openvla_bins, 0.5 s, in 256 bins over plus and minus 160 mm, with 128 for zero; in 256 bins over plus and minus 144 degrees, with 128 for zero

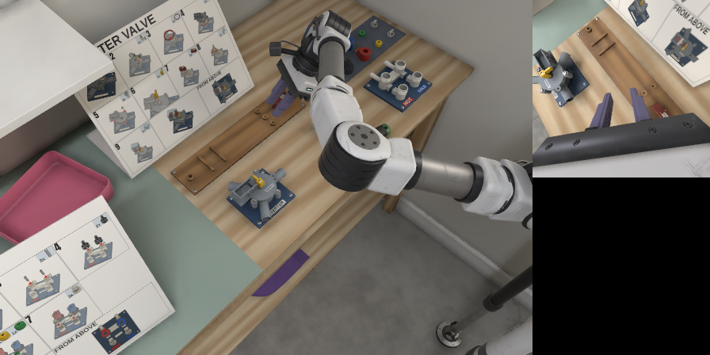R 21 -171 1098, -52 61 59, -32 -79 53, 31. Base. Camera 931, 0 -55 -84

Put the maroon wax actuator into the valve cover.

138 93 174 128 116 112 72 128 128 128
